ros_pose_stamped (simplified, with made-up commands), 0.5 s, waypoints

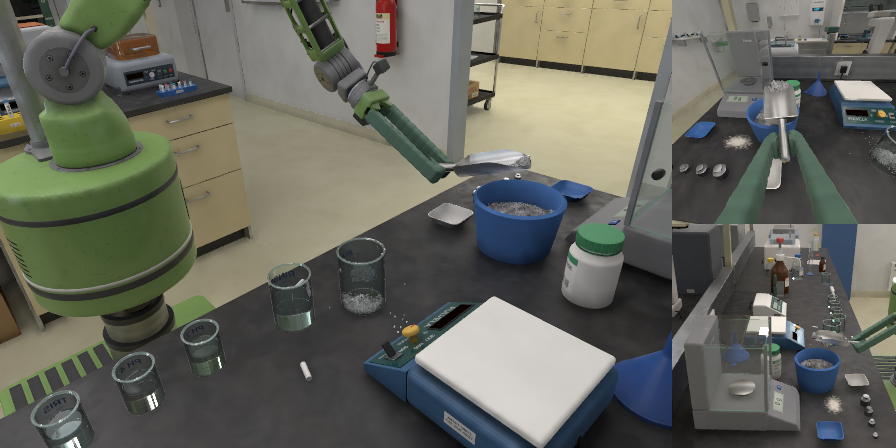R 594 -440 146, 11 -83 -55, -98 -18 9, 18. Camera -141 -1017 547, 54 68 -49, 76 -65 -7
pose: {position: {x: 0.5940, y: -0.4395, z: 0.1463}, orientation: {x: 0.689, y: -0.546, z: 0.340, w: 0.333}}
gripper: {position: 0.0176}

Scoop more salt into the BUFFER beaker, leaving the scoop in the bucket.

pose: {position: {x: 0.5670, y: -0.4097, z: 0.1509}, orientation: {x: 0.584, y: -0.636, z: 0.309, w: 0.400}}
gripper: {position: 0.0000}
